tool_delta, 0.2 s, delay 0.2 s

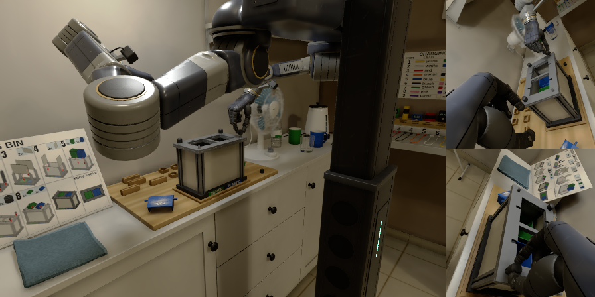R 61 214 1021, -1 100 -2, -87 -2 -49, 6, tips 15 31 124, 16 60 125, 7 44 67, -10 41 59, -20 38 54. L -201 95 730, 14 95 28, -44 31 -84, 17, tips 15 -24 124, 16 -70 125, 7 -43 74, -10 -40 66, -21 -39 59. Base. Camera 449, -1 27 96, 100 2 0

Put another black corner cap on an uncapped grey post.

R500499509500500500494t501516495i502486495m500500500r500500500l501500500 L501500500500500500501t500500500i500500500m500500500r500500500l500500500 B500500500
